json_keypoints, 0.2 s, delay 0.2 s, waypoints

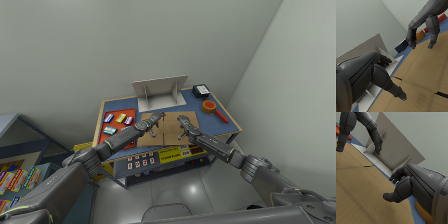R 616 -136 918, 51 11 -85, 83 17 52, 36, tips 13 15 104, 18 64 105, 3 64 105, -10 64 102, -23 66 92. L 639 -5 929, 41 -34 -85, -66 54 -53, 81, tips 13 10 103, 18 -89 104, 3 -90 105, -11 -90 102, -24 -88 86. Base. Head -5 47. Camera 134 -8 1565, 67 -6 -74, -9 -100 0
{"right": {"points": [554.8, -148.3, 1020.1, 592.9, -140.4, 903.2, 639.7, -130.8, 932.5], "thumb": [12.7, 15.3, 104.4], "index": [17.6, 63.7, 105.2], "middle": [3.4, 64.2, 105.1], "ring": [-10.4, 64.5, 102.3], "little": [-23.3, 65.9, 91.7]}, "left": {"points": [589.4, 35.0, 1030.6, 605.7, 21.6, 902.2, 671.7, -32.4, 955.7], "thumb": [12.6, 10.4, 103.3], "index": [17.7, -89.1, 104.2], "middle": [3.3, -89.6, 105.2], "ring": [-10.5, -90.1, 102.1], "little": [-23.7, -87.9, 85.7]}, "base": [0.0, 0.0, 0.000], "head": [-0.091, 0.823]}

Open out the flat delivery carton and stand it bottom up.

{"right": {"points": [554.4, -149.2, 999.8, 592.9, -140.3, 883.0, 639.6, -130.9, 912.7], "thumb": [13.1, 14.9, 104.5], "index": [17.6, 63.4, 105.3], "middle": [3.4, 64.3, 105.1], "ring": [-10.4, 64.6, 102.3], "little": [-23.2, 65.8, 91.8]}, "left": {"points": [588.5, 35.7, 1009.9, 606.0, 21.4, 881.8, 671.4, -32.2, 936.2]}, "base": [-0.6, 0.2, -0.001]}
